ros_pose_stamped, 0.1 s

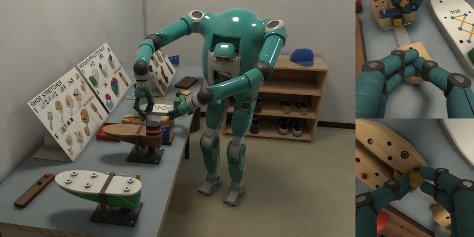R 591 -209 54, -1 1 -100, -93 36 1, 13, tips 0 -16 145, 12 15 146, -12 15 146. L 561 -70 61, 2 -79 -61, -100 -2 0, 0, tips 0 6 145, 12 -3 146, -12 -3 146. Base. Camera 1766 739 834, -74 -47 -48, -53 85 0
right_pose: {position: {x: 0.5910, y: -0.2094, z: 0.0538}, orientation: {x: -0.567, y: 0.823, z: 0.007, w: 0.001}}
right_gripper: {position: 0.0133}
right_thumb: {thumb_x: 0.0000, thumb_y: -0.0158, thumb_z: 0.1448}
right_index: {index_x: 0.0115, index_y: 0.0146, index_z: 0.1464}
right_middle: {middle_x: -0.0115, middle_y: 0.0147, middle_z: 0.1461}
left_pose: {position: {x: 0.5611, y: -0.0700, z: 0.0613}, orientation: {x: 0.643, y: -0.627, z: 0.315, w: 0.307}}
left_gripper: {position: 0.0000}
left_thumb: {thumb_x: 0.0000, thumb_y: 0.0060, thumb_z: 0.1448}
left_index: {index_x: 0.0115, index_y: -0.0030, index_z: 0.1461}
left_middle: {middle_x: -0.0115, middle_y: -0.0027, middle_z: 0.1458}
base: {forward: 0.0000, left: 0.0000, turn_left: 0.000}

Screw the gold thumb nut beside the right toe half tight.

right_pose: {position: {x: 0.5915, y: -0.2102, z: 0.0539}, orientation: {x: -0.363, y: 0.932, z: 0.007, w: 0.002}}
right_gripper: {position: 0.0000}
right_thumb: {thumb_x: 0.0000, thumb_y: -0.0104, thumb_z: 0.1427}
right_index: {index_x: 0.0115, index_y: 0.0105, index_z: 0.1450}
right_middle: {middle_x: -0.0115, middle_y: 0.0110, middle_z: 0.1448}
left_pose: {position: {x: 0.5606, y: -0.0694, z: 0.0573}, orientation: {x: 0.644, y: -0.627, z: 0.312, w: 0.307}}
left_thumb: {thumb_x: 0.0000, thumb_y: 0.0039, thumb_z: 0.1435}
left_index: {index_x: 0.0115, index_y: -0.0001, index_z: 0.1451}
left_middle: {middle_x: -0.0115, middle_y: -0.0014, middle_z: 0.1455}
base: {forward: -0.0001, left: -0.0002, turn_left: 0.000}
